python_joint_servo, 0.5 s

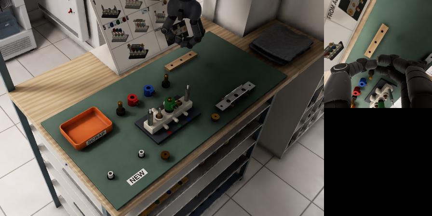R joints 122 27 -131 90 -68 27 -56, 855 -237 124, -2 -4 -100, -92 -40 4, 0, tips 0 -13 158, 15 10 161, -15 5 158. Torso joints 605. Base. Camera 298 534 785, 44 -54 -72, -75 -66 4
arm.servo_j([2.121, 0.470, -2.285, 1.564, -1.184, 0.479, -0.979])
arm.gripper.move(0.000)
arm.move_thumb(0.000, -0.013, 0.158)
arm.move_index(0.015, 0.010, 0.161)
arm.move_middle(-0.015, 0.005, 0.158)
torso.move(0.605)
base.move(0.000, 0.000, 0.000)

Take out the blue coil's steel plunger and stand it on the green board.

arm.servo_j([1.997, 0.504, -2.251, 1.511, -1.179, 0.374, -1.031])
arm.move_thumb(0.000, -0.009, 0.156)
arm.move_index(0.015, 0.004, 0.157)
torso.move(0.606)
